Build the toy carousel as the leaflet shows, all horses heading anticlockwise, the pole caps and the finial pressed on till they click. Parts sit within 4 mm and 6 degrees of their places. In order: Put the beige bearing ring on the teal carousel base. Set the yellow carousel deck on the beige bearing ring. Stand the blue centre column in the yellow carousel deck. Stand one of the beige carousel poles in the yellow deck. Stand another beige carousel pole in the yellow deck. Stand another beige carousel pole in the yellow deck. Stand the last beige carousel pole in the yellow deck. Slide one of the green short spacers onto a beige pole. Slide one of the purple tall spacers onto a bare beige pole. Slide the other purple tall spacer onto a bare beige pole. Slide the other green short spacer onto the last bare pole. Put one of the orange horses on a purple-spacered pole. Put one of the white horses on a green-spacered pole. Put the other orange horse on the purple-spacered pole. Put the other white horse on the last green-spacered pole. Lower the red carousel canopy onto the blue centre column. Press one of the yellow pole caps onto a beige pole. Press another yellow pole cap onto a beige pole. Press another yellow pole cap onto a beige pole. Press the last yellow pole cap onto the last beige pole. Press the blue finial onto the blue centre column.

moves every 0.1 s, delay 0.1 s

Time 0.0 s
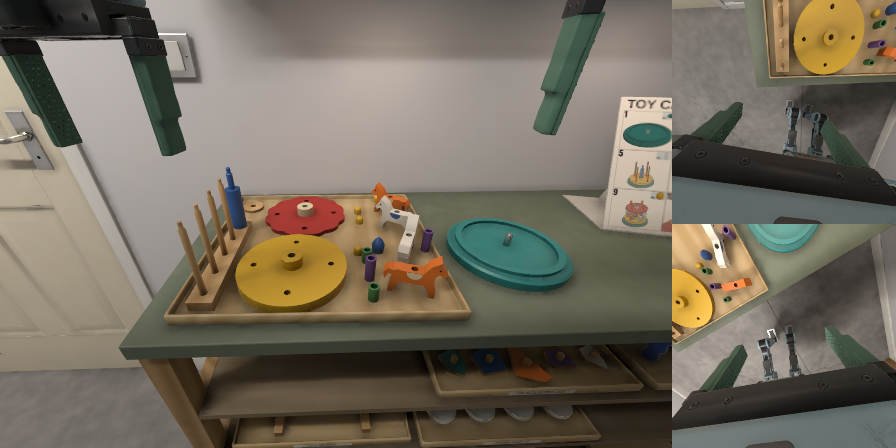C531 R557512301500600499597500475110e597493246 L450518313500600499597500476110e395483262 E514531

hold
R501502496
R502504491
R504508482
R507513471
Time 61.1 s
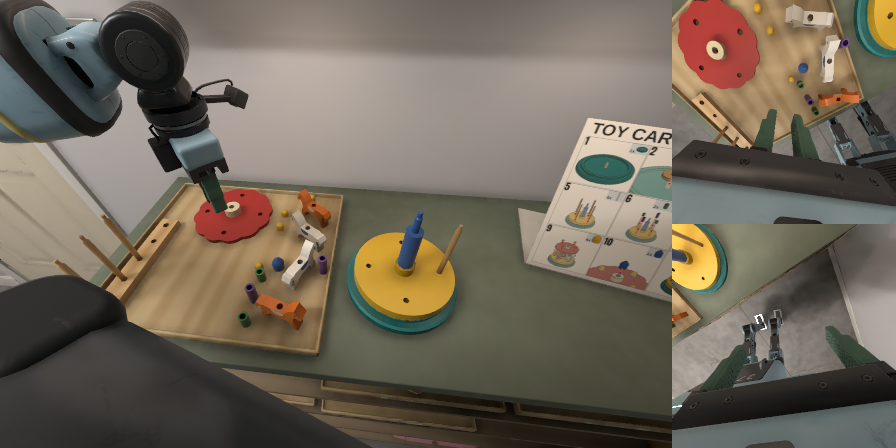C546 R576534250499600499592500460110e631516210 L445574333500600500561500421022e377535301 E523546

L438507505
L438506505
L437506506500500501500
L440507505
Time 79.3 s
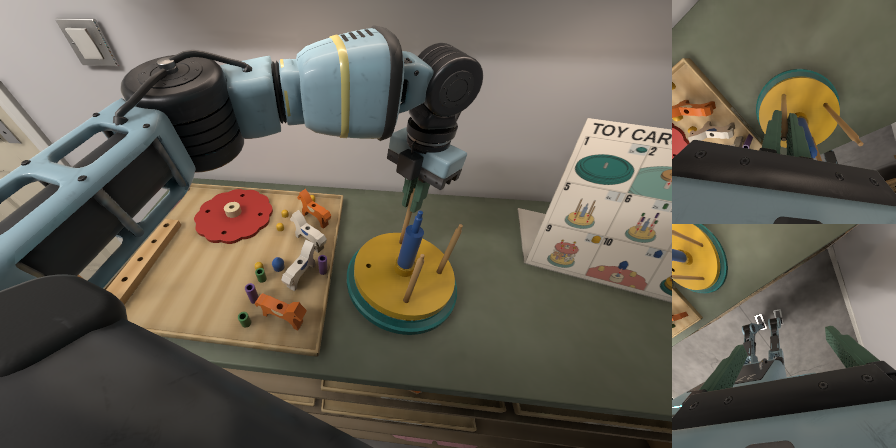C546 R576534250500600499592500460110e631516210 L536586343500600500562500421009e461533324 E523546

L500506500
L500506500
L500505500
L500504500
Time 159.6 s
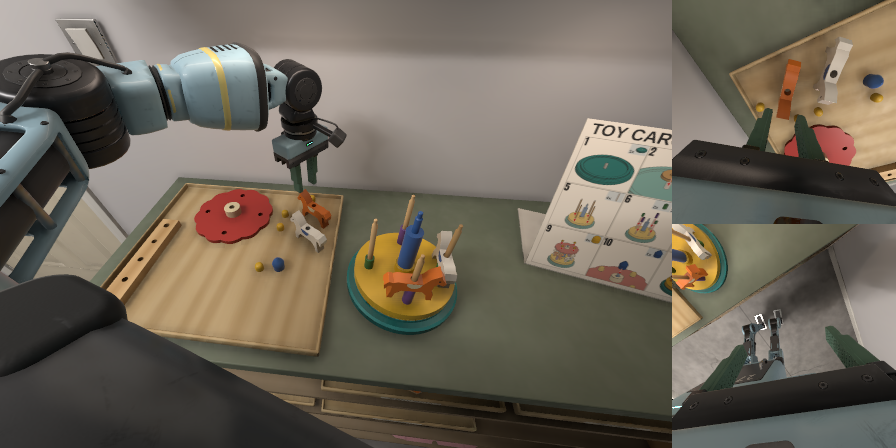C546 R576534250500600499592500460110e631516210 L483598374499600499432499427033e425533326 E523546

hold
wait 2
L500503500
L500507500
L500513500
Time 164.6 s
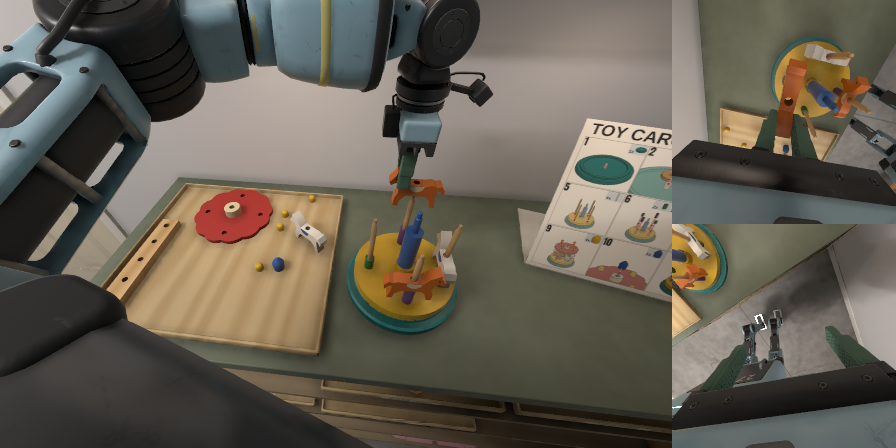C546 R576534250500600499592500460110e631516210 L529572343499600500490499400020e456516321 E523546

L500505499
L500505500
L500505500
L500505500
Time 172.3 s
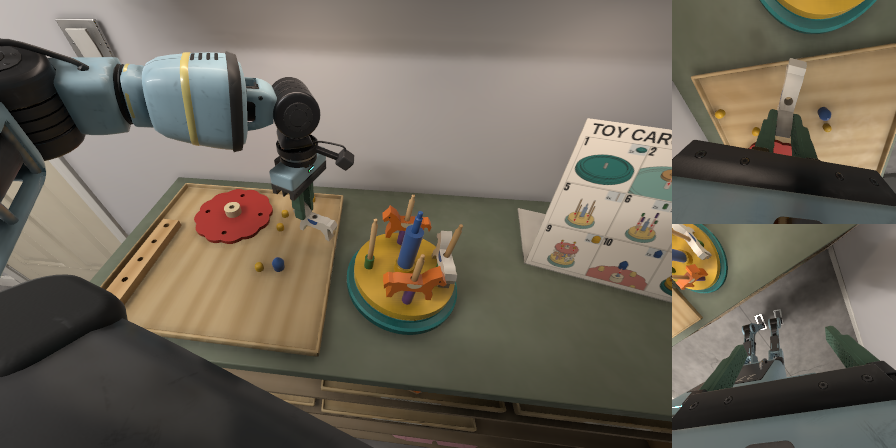C546 R576534250500600499592500460110e631516210 L486595350498600500462499408020e416527323 E523546

L519475481500466500500
L519476481500465500500
L520476481500465500500e516480498
L519476481500465500500
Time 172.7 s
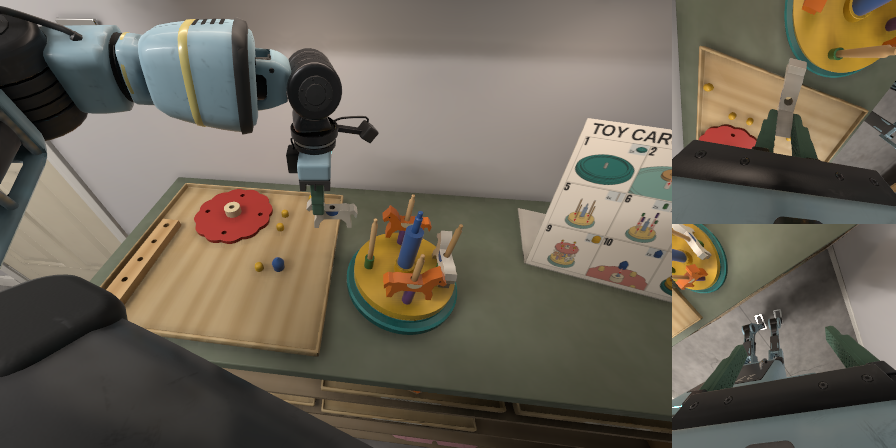C546 R576534250500600499592500460110e631515210 L495585342498600500513500401020e421520322 E523546

L520476481500465500500
L520476481500465500500
L519476481500465500500e516481495
L519475481500465500500e516478493
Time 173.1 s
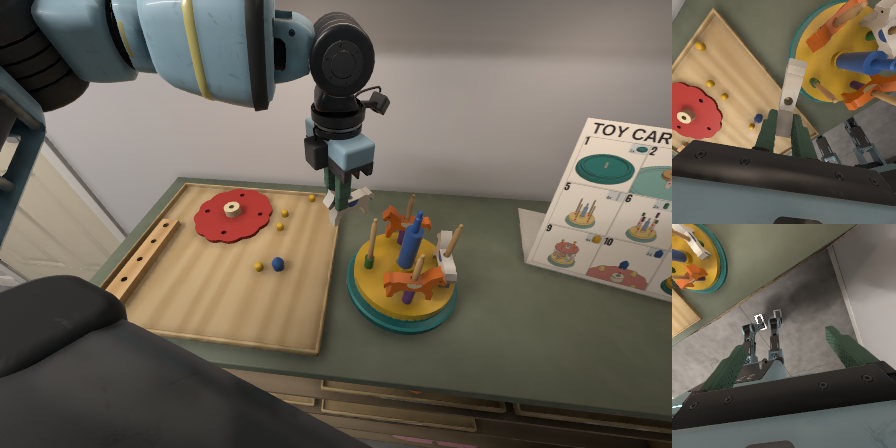C546 R576534250500600499592500460110e631515210 L503574334498600500561501421020e428511320 E523546

L519476481500465499500e517478492
L520476481500465499500e517479491
L519479482500466500500e517481491
L517487484500470500500e516485492
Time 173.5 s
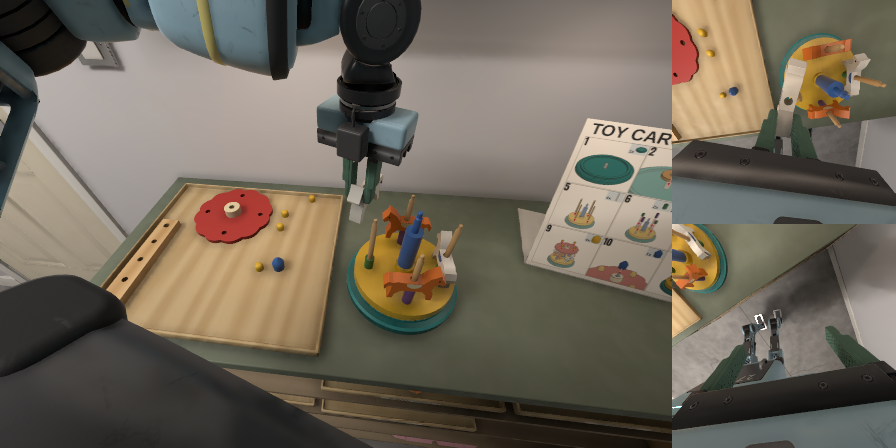C546 R576534250500600499592500460110e631516210 L511564326498600500592501462020e436502317 E523546

L514497487500475499500e513489494
L509509491500483499500
L505516494500490500500
L502519497499495500500
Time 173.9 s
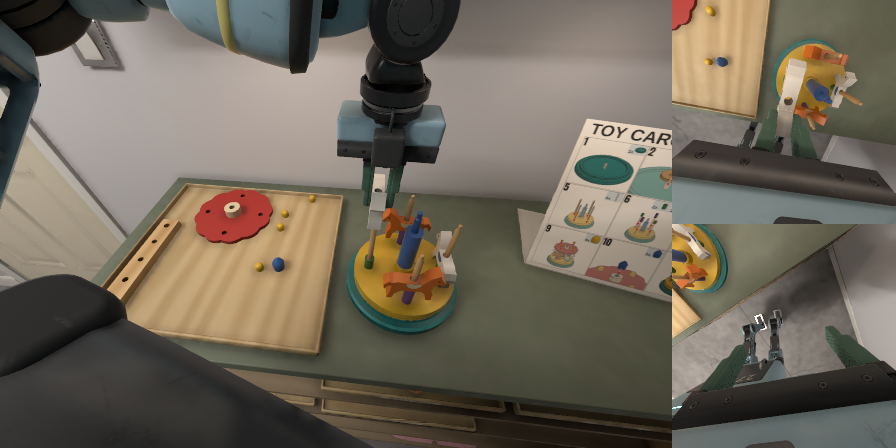C546 R576535250500600499592500460110e631516210 L516567321499600500599501488020e440501316 E523546

L501514500
L500508501
hold
hold
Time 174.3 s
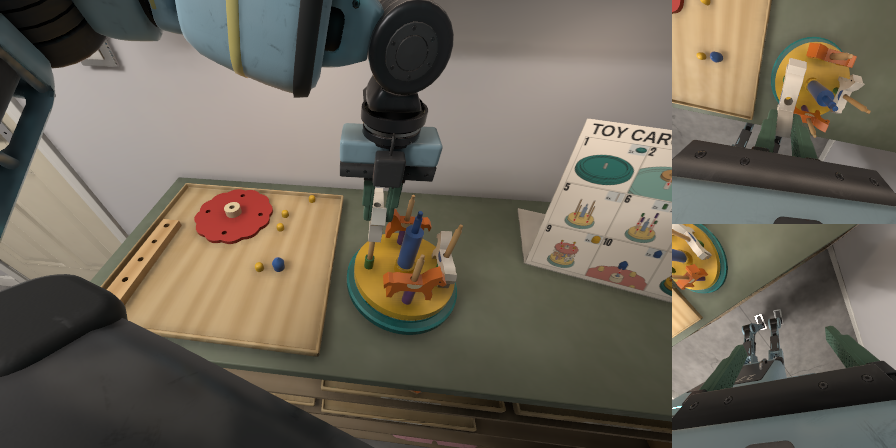C546 R576535250500600499592500460110e631516210 L516571321499600499599501490020e440502317 E523546

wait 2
L500500500
L500502500
L501503500
L501504500
L500505500
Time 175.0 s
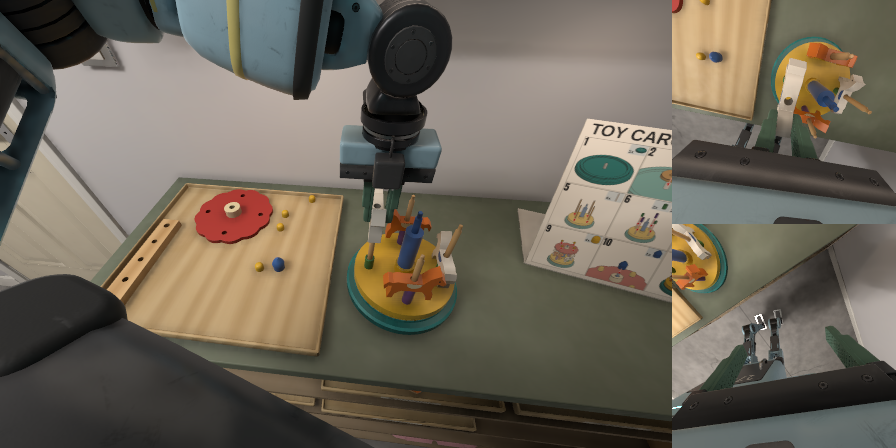C546 R576535250500600499592500460110e631516210 L516572321499600499599501489020e441503317 E523546

L500505500
L500505500
L500505500
L500505500
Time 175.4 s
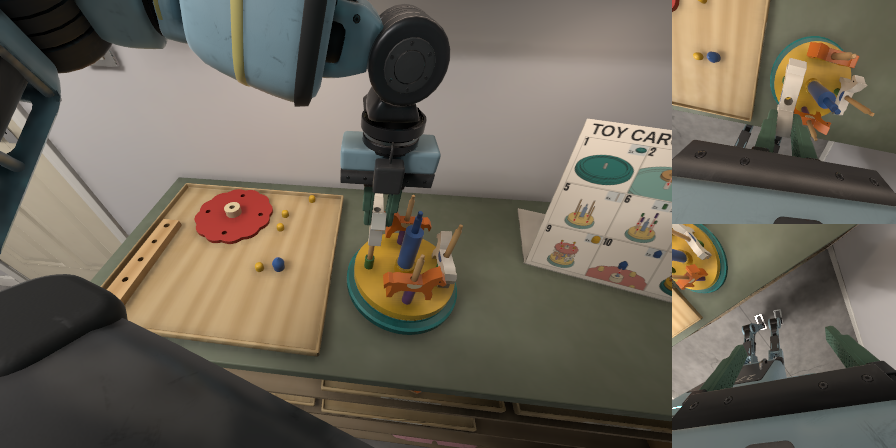C546 R576535250500600499592500460110e631516210 L516574321499600499599501489020e441504317 E523546

L500505500
L500505500
L500505500
L500505500
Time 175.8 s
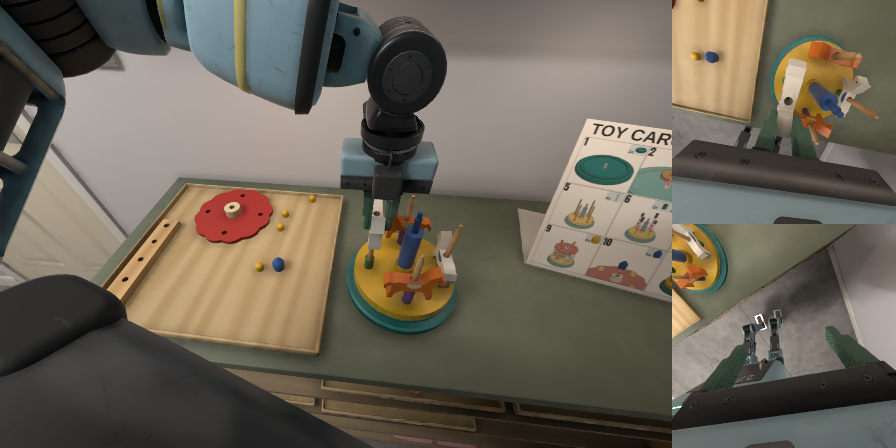C546 R576535250500600499592500460110e631516210 L516576321499600499599501489020e441505318 E523546

L500504500
hold
hold
hold
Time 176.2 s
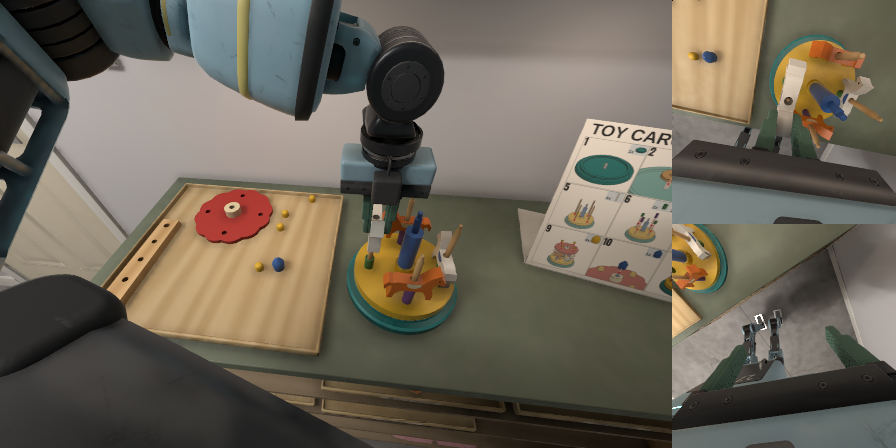C546 R576535250500600499592500460110e631516210 L516577321499600499599501489020e441505318 E523546

L500503500
L500508500e503501500
L500514500e503503501
L500519500e504507503
L500525500e503510505
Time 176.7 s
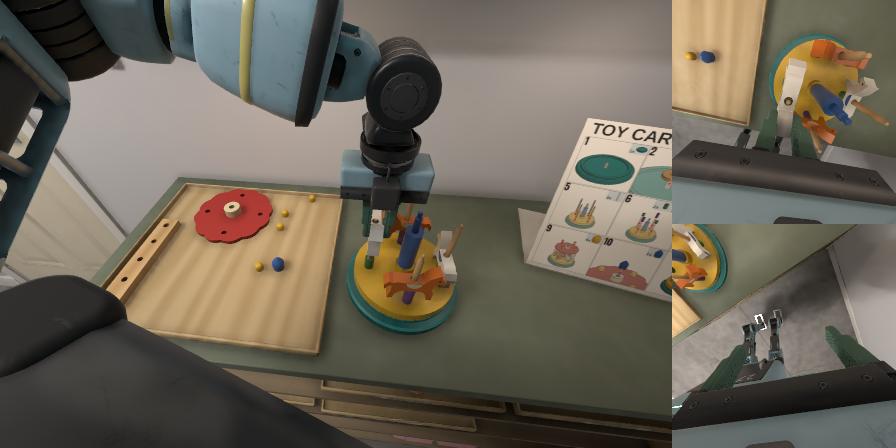C546 R576534250500600499592500460110e631515210 L516581321499600499599501489020e442506319 E523546

L499529500e504513506
L500528500e504512505
L500525500e504510504
L500518500
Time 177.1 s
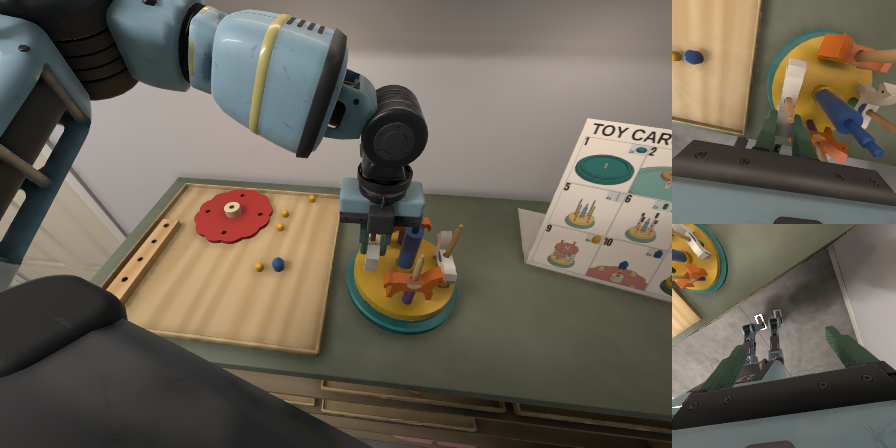C546 R576534250500600499592500460110e631515210 L516593321499600499599501489020e444512321 E523546

L500513500
L500508500
L500503500
L500501500
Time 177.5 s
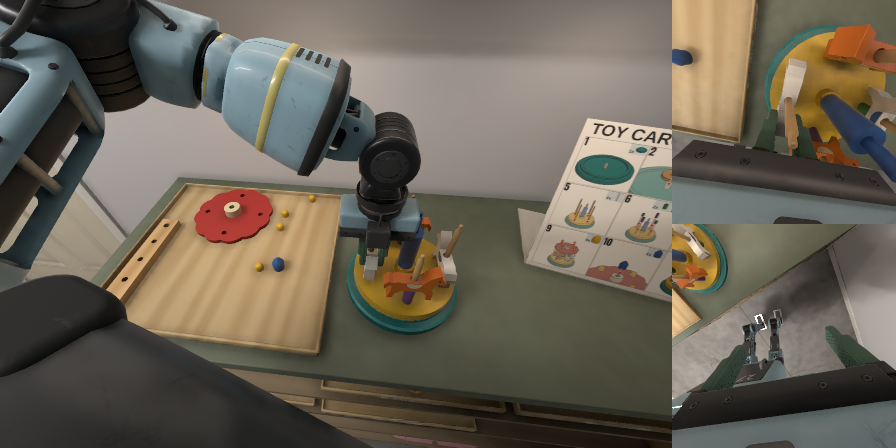C546 R576534250500600499592500460110e631516210 L516598321499600499599501489020e445514322 E523546

hold
hold
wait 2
L500501500500500500515
L500501500500500500513
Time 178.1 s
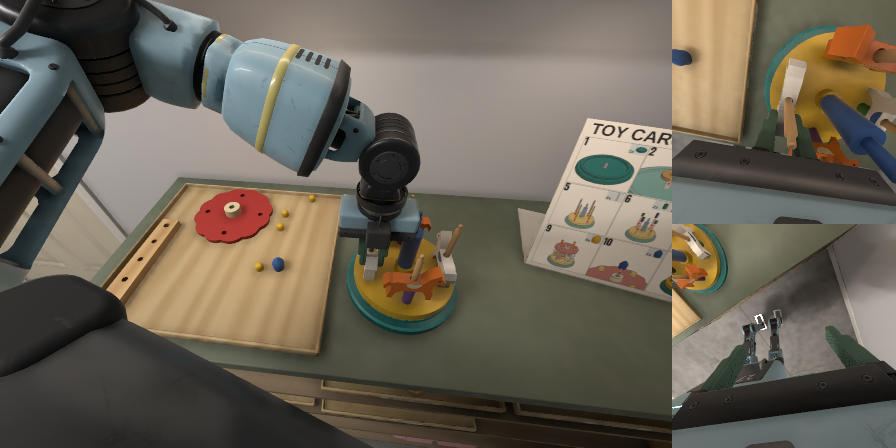C546 R576534250500600499592500460110e631516210 L516598321499600500599501489022e445514322 E523546

L500500500
hold
L500496500
L500489500
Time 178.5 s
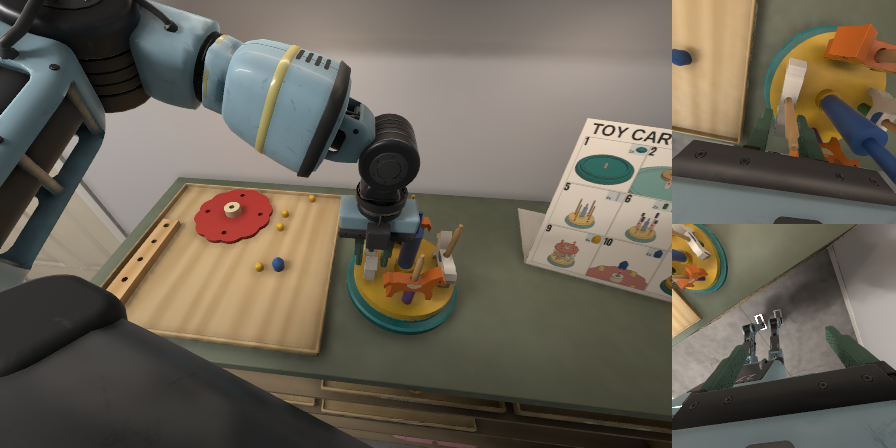C546 R576534250500600499592500460110e631516210 L516599321499600500599501489033e445513322 E523546

L500478500
L500466500
L498456501e492479491
L495453503e489478490
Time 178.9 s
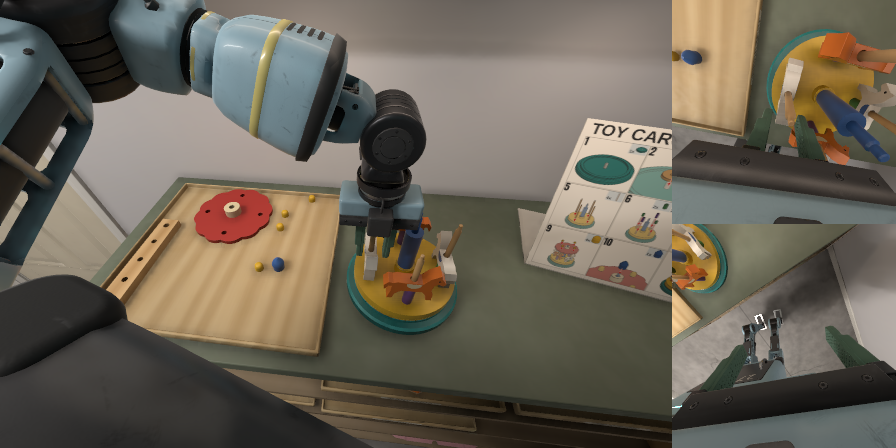C546 R576534250500600499592500460110e631515210 L516587321499600500599501489033e442507319 E523546

L489461507500500500520
L479478513
L468495521
L459511527e464511502
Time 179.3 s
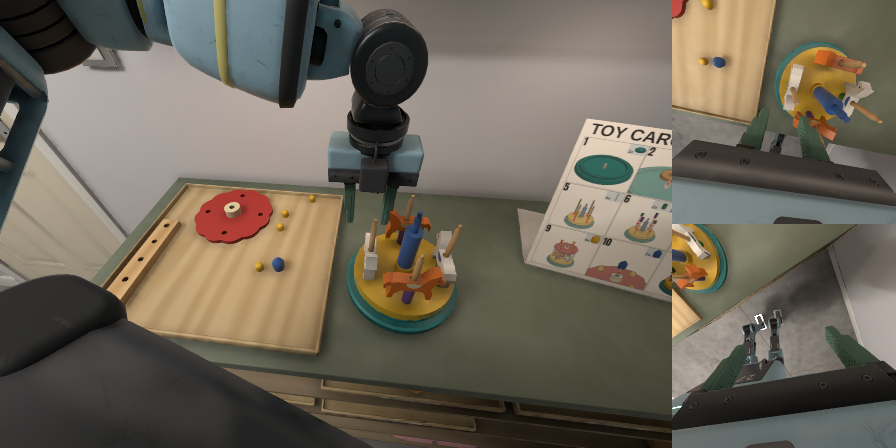C546 R576535250499600499592500460110e631516210 L509573326499600500599501489053e432505318 E523546

L454521530500501500500e463514501
L454523531
L453523531
L453524531500500501500
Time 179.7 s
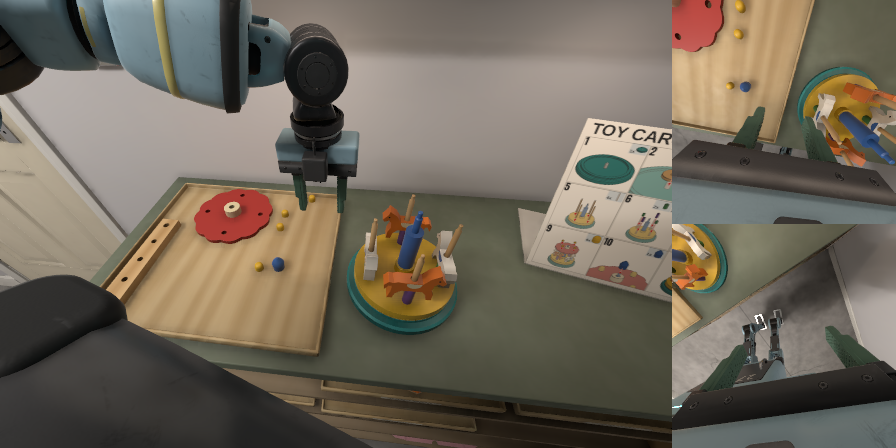C546 R576534250499600499592500460110e631515210 L490581339500600500599500488053e415512318 E523546

L453525531e470518496
L452525531500501501500
L453524531e471526495
L452524531e475525495
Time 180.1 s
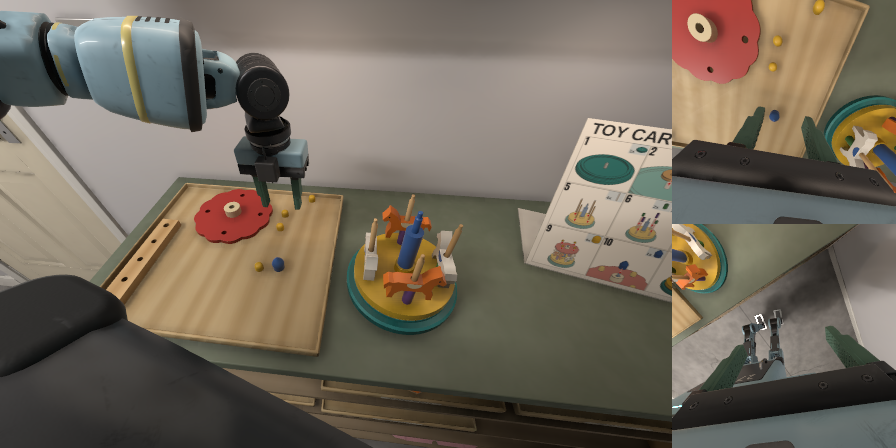C546 R576534250499600499592500460110e631515210 L469592352499600499599501487053e402522316 E523546

L453524531
L454523531
L455523529
L460520526
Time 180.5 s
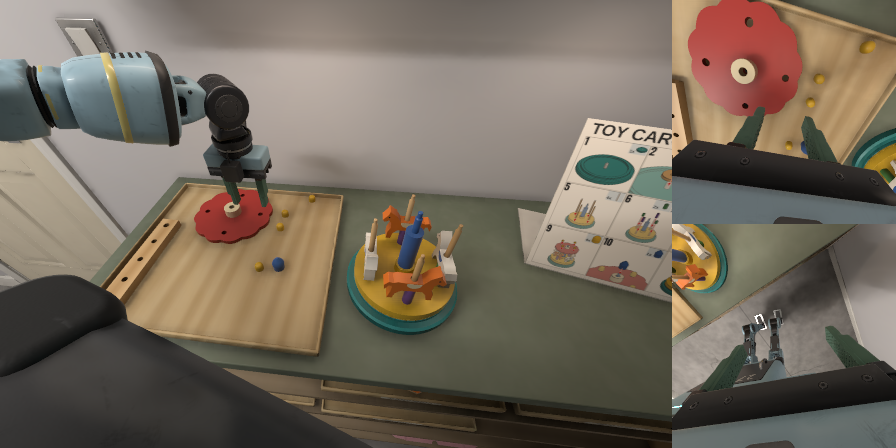C546 R576534250500600499592500460110e631515210 L449603366499600499599501487053e394530314 E523546

L470516521501501500500e497508500
L480510514e499503500
L489505507
hold
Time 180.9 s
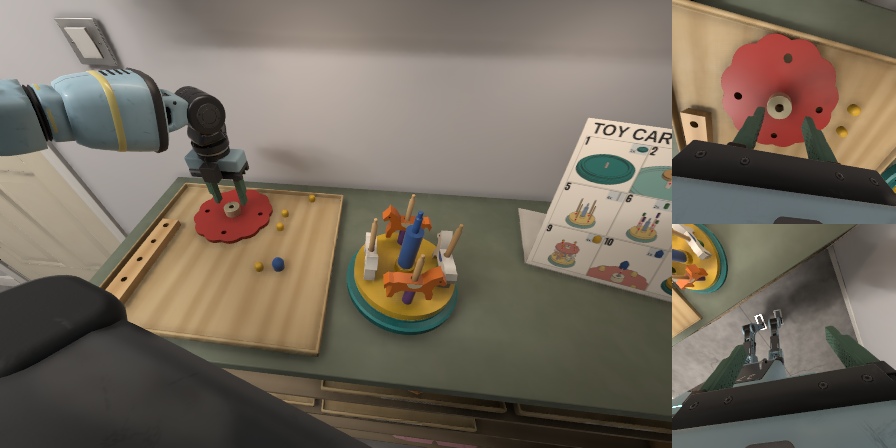C546 R576534250500600499592500460110e631515210 L437608373499600499599501486053e393532314 E523546

hold
hold
hold
hold
L500502501
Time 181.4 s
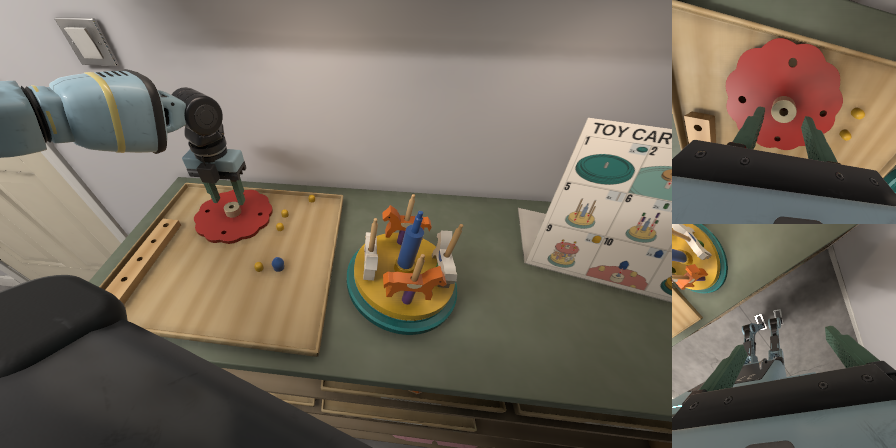C546 R576534250500600499592500460110e631515210 L437609374499600499599501487053e393532314 E523546

L500505501
L500510500e499509500
L500513500e499513501
L499515500e501509502
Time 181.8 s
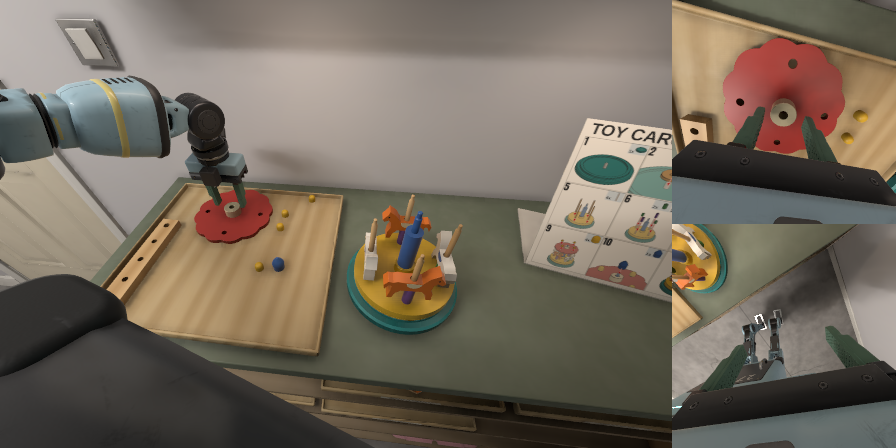C546 R577535251500600499592500460110e631516210 L437613374499600499599501487053e393536314 E523546

L500514500
L501509500
L500506500
L500503500
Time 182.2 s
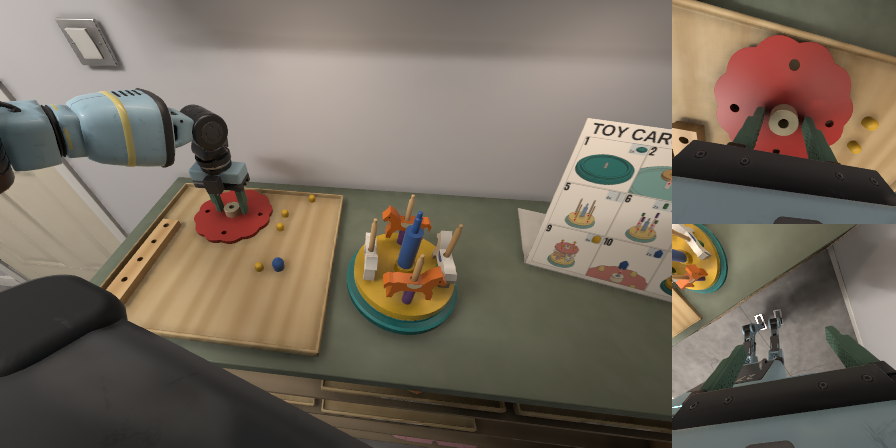C546 R576534250500600499592500460110e631515210 L436617374499600499599501487053e394537315 E523546

L500501500
hold
L500500500499500500473
hold
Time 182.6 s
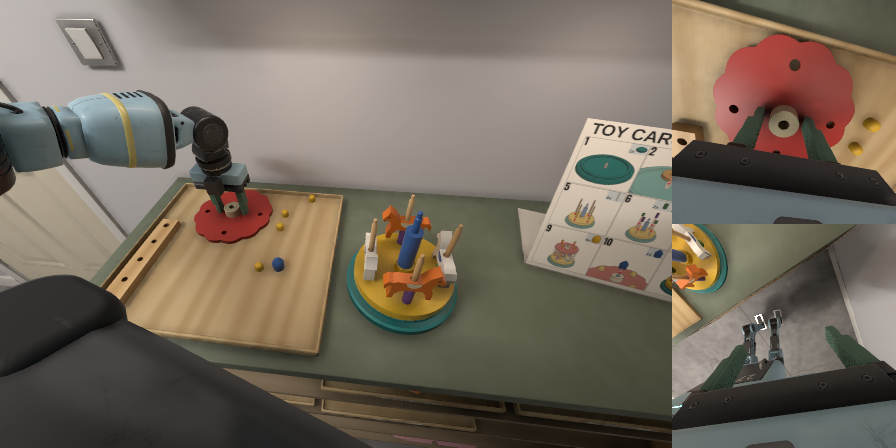C546 R576534250500600499592500460110e631515210 L437618374499600499599501487044e394538315 E523546

L500500500500500500500
hold
hold
hold
L500493500
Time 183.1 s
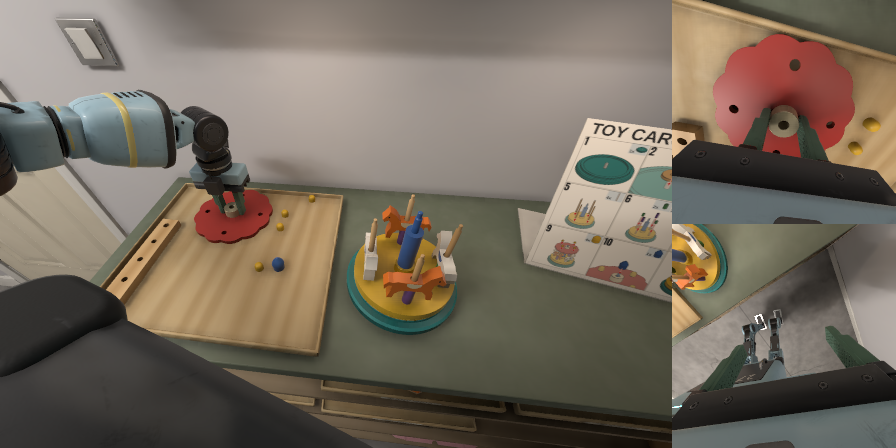C546 R576534250500600499592500460110e631515210 L437618374499600499599501487038e394538315 E523546

L500484500
L504472499
L509464496
L519460491e501483499
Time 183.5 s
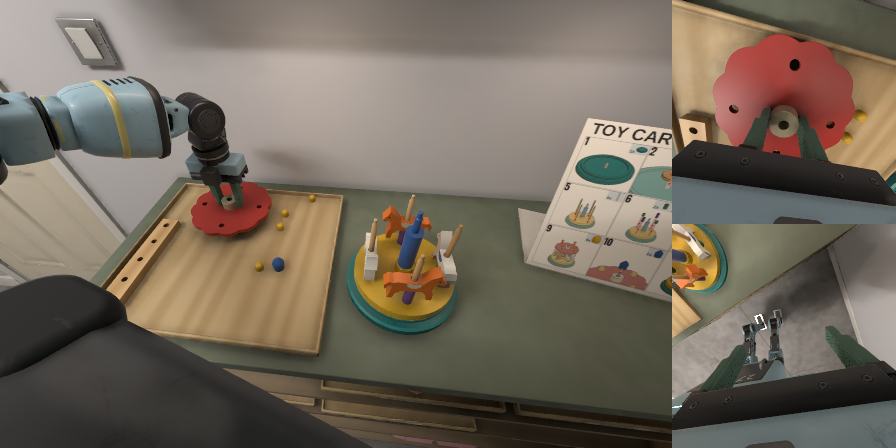C546 R576534250500600499592500460110e631515210 L438607373499600499599501487038e393534314 E523546

L528461486e506481501
L540466480e511482503
L548470476e516483506
L551476474499501500500e521484508
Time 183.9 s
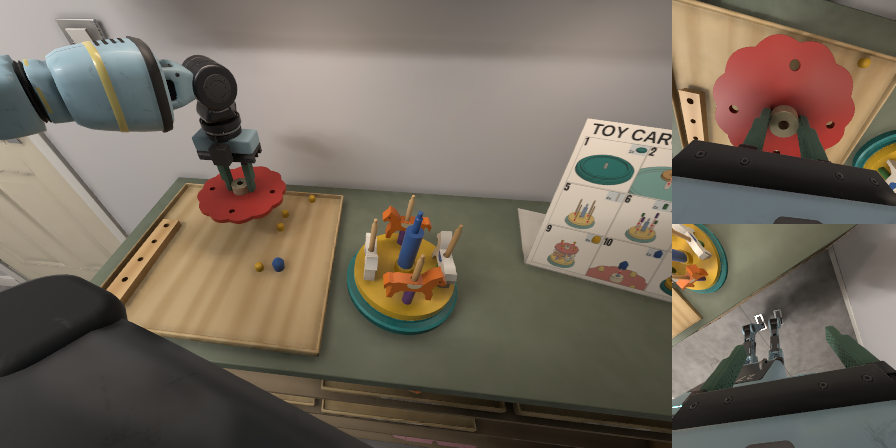C546 R576534250500600499592500460110e631516210 L454592365498600499599501487038e397527315 E523546

L552475475
L552476475
L552475475
L552475474e534482507
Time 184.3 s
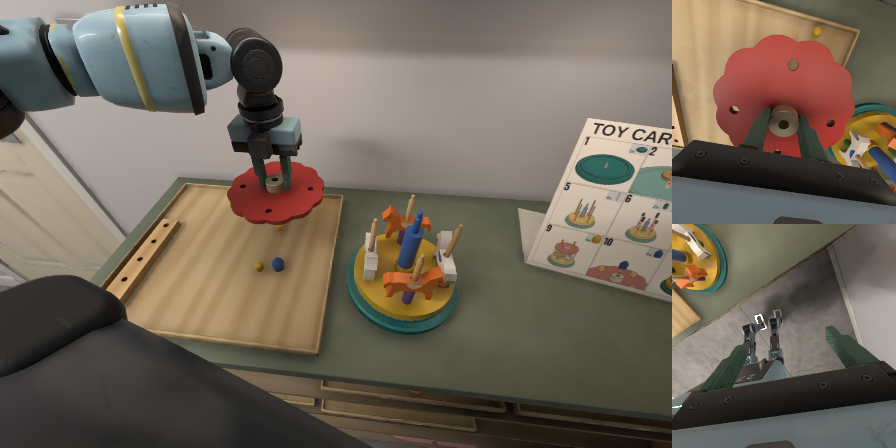C546 R576534250500600499592500460110e631515210 L477581354499600499599501486037e409520319 E523546

L552476474e537480505
L552475474e539482504
L551475475e541483502
L551476475e543482499
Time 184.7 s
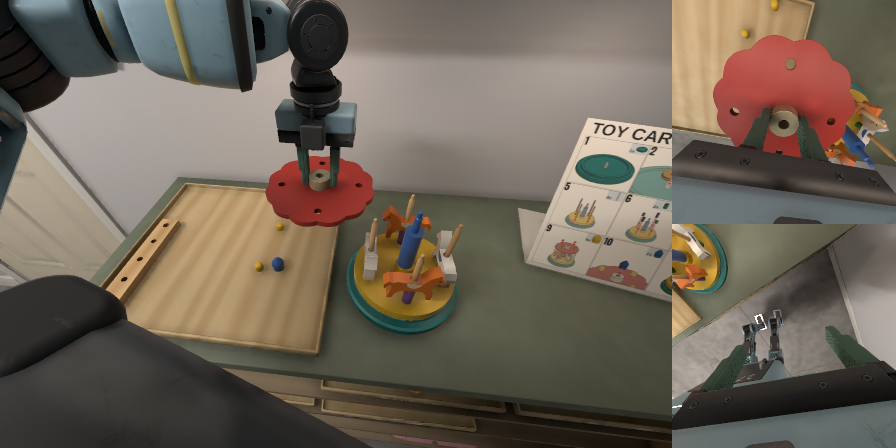C546 R576534250500600499592500460110e631515210 L499571343499600499599501486037e426512320 E523546

L552476474500501500500
L552475474
L550478475
L544487479e540491491
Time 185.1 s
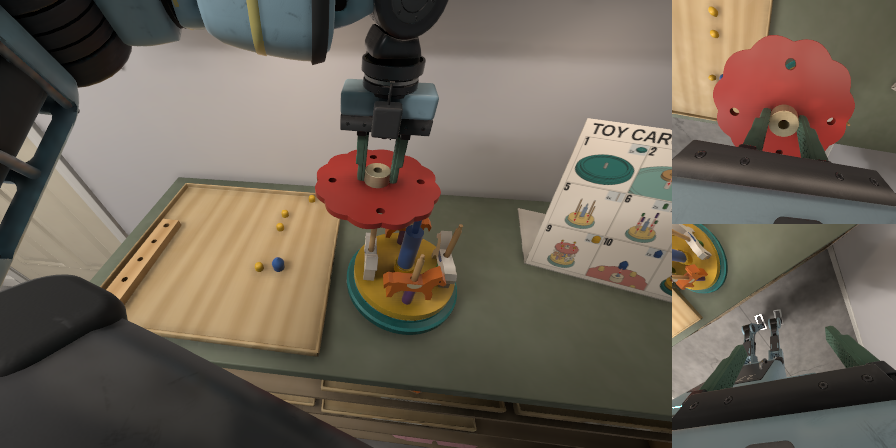C546 R576534250500600499592500460110e631516210 L522561331498600499599501485037e446506318 E523546

L536497483e532494491
L523509489e520503497
L513518493e511509502
L505518498e504508503
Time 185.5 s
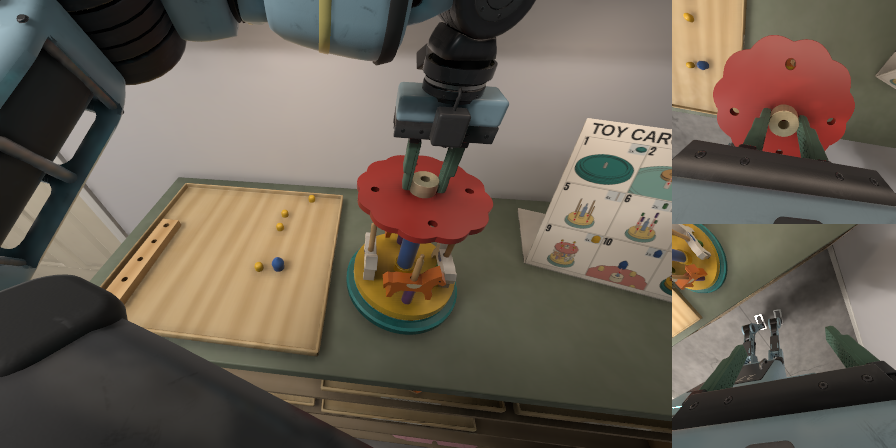C546 R576534250500600499592500460110e631516210 L533563326499600499599501485037e457507317 E523546

L501514499e501505502
L500507500
hold
hold
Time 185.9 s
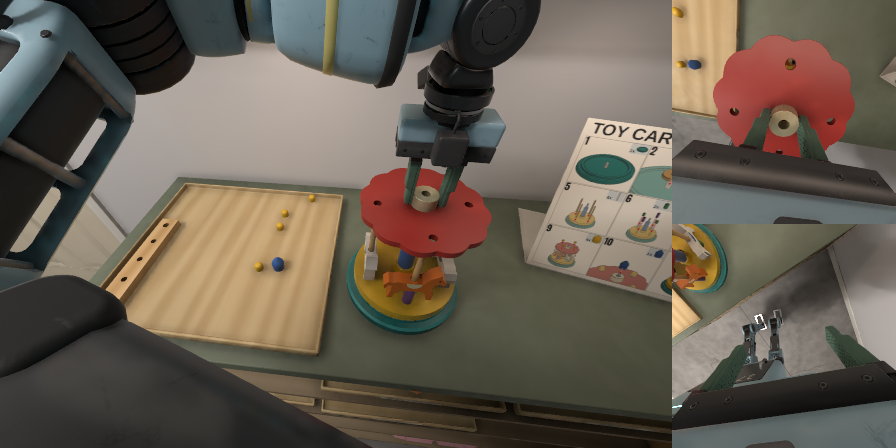C546 R576534250500600499592500460110e631515210 L533567326499600499599501485037e457508317 E523546

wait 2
L500500500500502500500
L500501500500504500500
L501502500500505500500
L501504500500504500500
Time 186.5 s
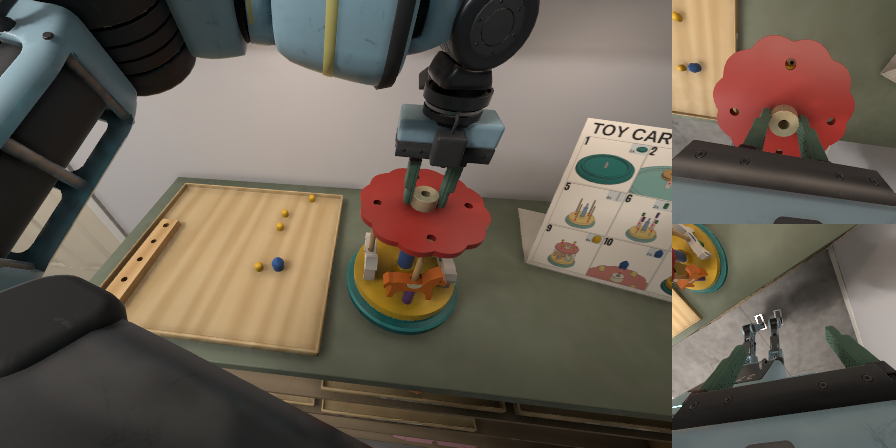C546 R576534250500600499592500460110e631515210 L534568326499600499598501480037e457508317 E523546

L500505500500502500500
L500505500500501500500
L500505500
L500505500
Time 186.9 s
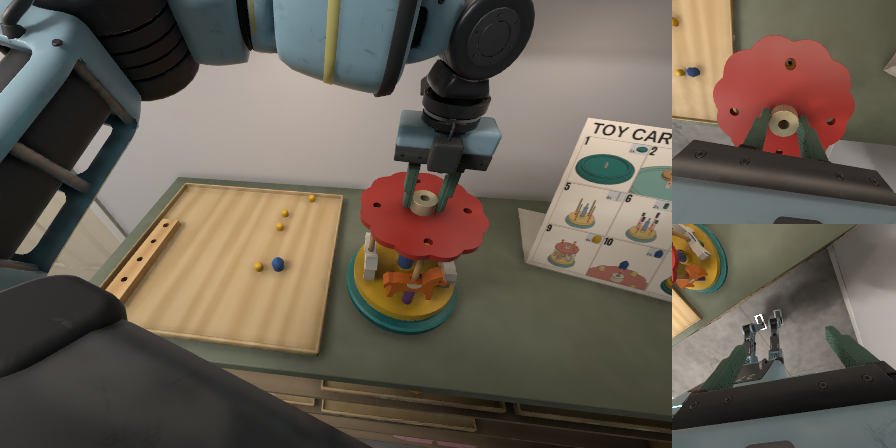C546 R576534250500600499592500460110e631515210 L534570326499600499598501478037e457510318 E523546

L500505500
L500505500
L500505500
L500505500
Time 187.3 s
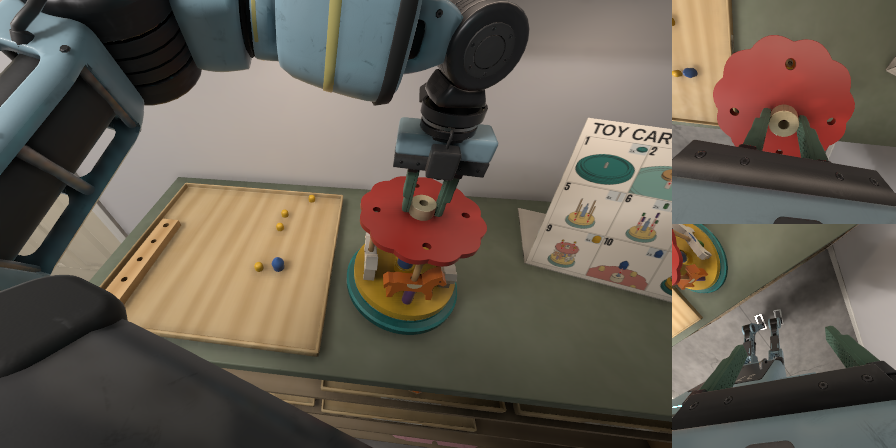C546 R576534250500600499592500460110e631515210 L534572326499600499598501478037e457511318 E523546

L500505500
L499505500
L499505500
L500505500
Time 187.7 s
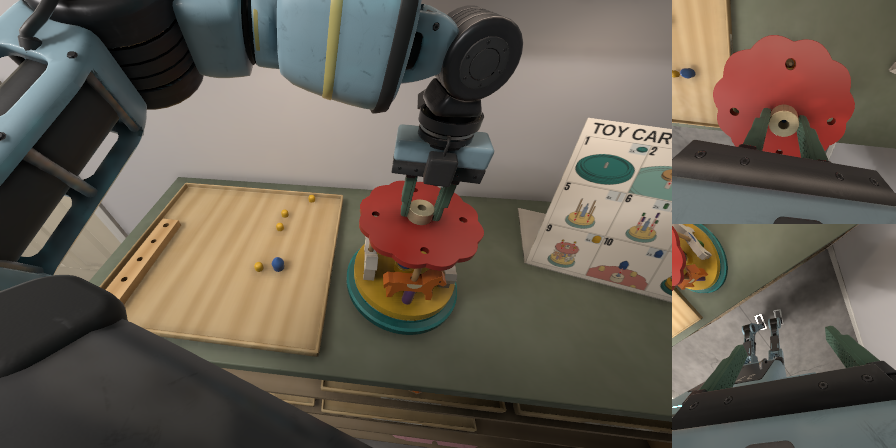C546 R576534250500600499592500460110e631515210 L533575326499600499598501478037e457512319 E523546

L500505500
L500505500
L500505500
L500505500
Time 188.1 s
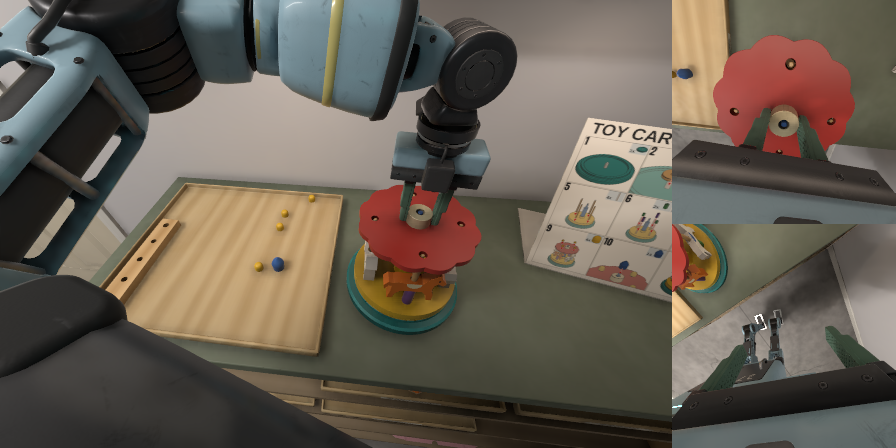C546 R576534250500600499592500460110e631515210 L533577326499600499598501478037e457513319 E523546

L500505499e501498499
L500505499
L500504500
L500505500
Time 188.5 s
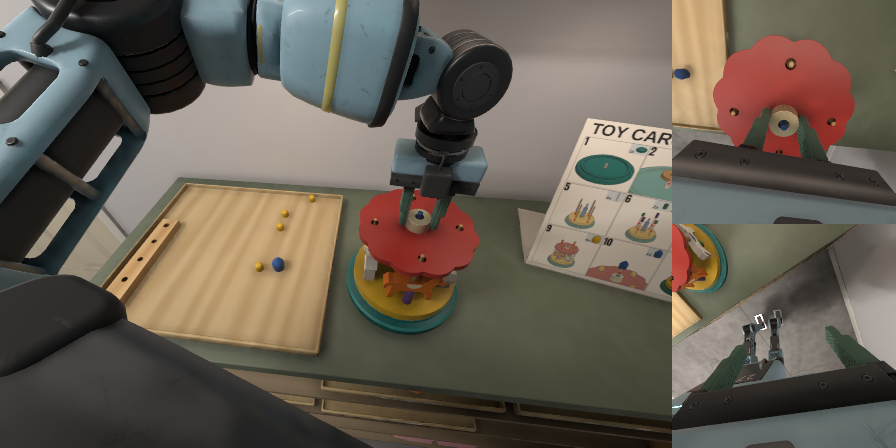C546 R576534250500600499592500460110e631516210 L533580326499600499598501478037e458513319 E523546

hold
hold
hold
L500500500500500500514
L500500500500500500513
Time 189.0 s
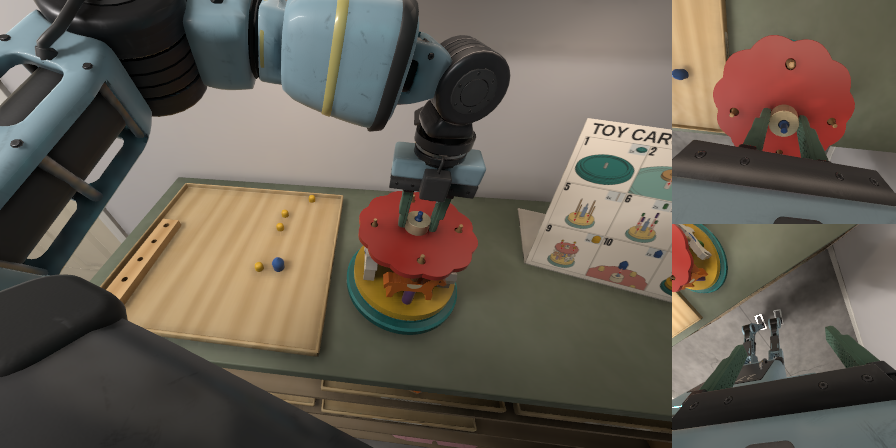C546 R576534250500600499592500460110e631516210 L534580326499600499598501478040e458514319 E523546

hold
hold
L500497500
L500490500
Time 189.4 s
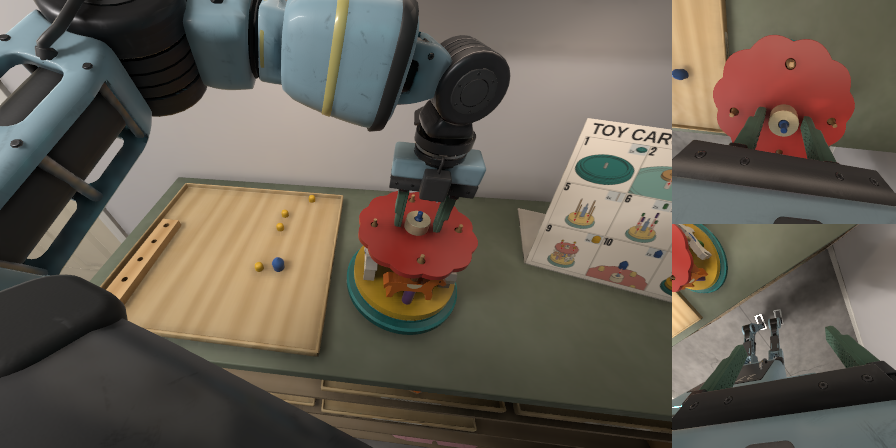C546 R576534250500600499592500460110e631516210 L534580326499600499598501478050e458513319 E523546

L499479500
L498469501
L492468504500500500482
L483475509
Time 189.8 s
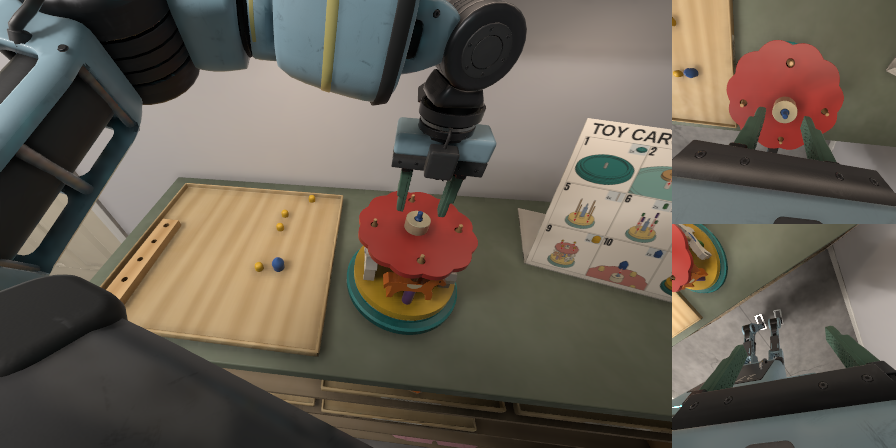C546 R576534250500600499592500460110e631515210 L532569326499600499598501478047e456509318 E523546

L473490515500499500500e474494502
L463509521500498500500e466502506
L456521525e459510508
L452527526500498500500e458515508
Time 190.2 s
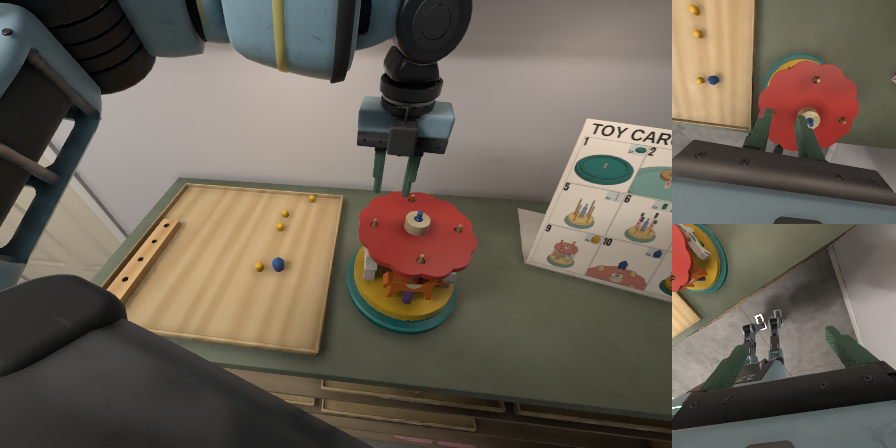C546 R576534250499600499592500460110e631516210 L517570335499600499598501480032e442510320 E523546

L451529526e457517506
L451528526500498500500e459516503
L452528526e462515500
L452529525500498500500
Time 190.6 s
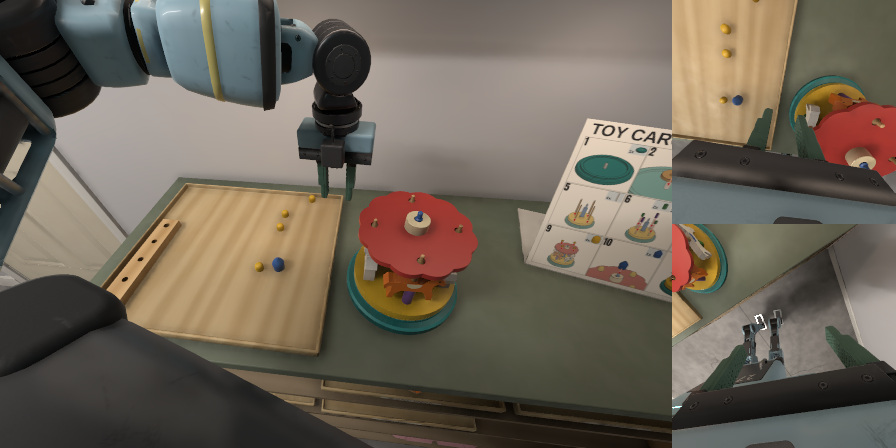C546 R576534250499600499592500460110e631516210 L496582346499600499598501483032e424517322 E523546

L452529526
L451528526500498501500
L455531524500498501500e475516496
L463533520
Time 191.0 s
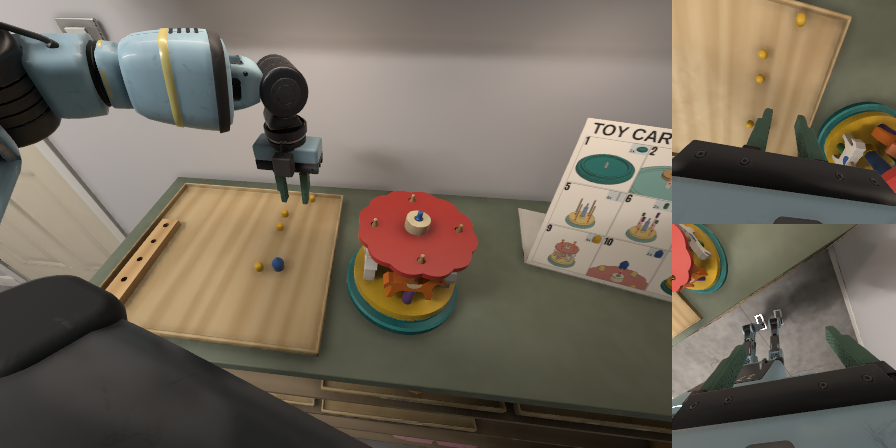C546 R576534250500600499592500460110e631515210 L476595357499600499599501485032e410525320 E523546

L473534515501499500500
L483534509
L491528505
L497519502
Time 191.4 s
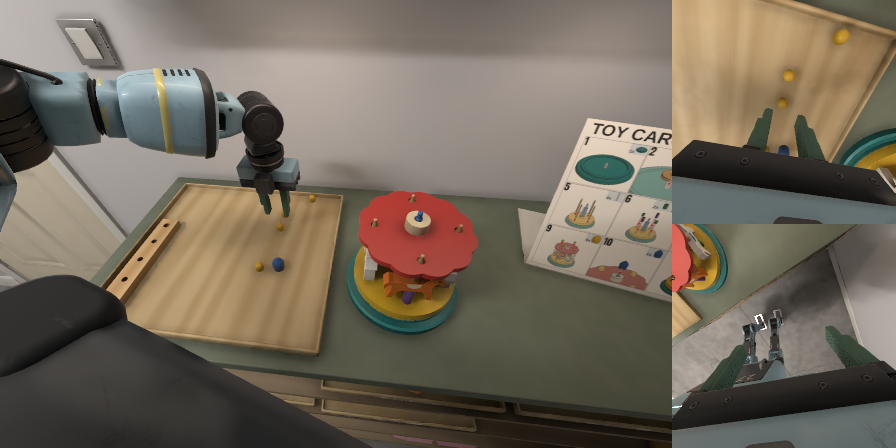C546 R576534250500600499592500460110e631516210 L467609362499600499599501486032e406532320 E523546

L500511501
hold
hold
hold
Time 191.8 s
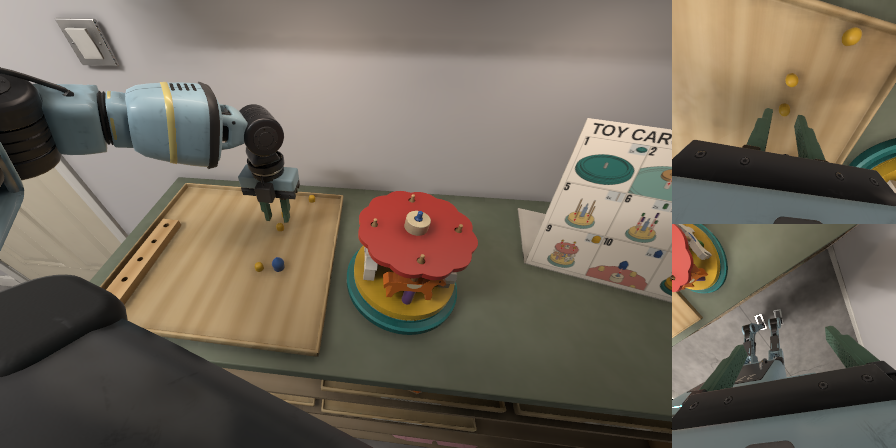C546 R576534250500600499592500460110e631515210 L467612362499600499599501486032e407533321 E523546

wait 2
L500502500
L500505500
L500509500e502502501
L500512499e502502501
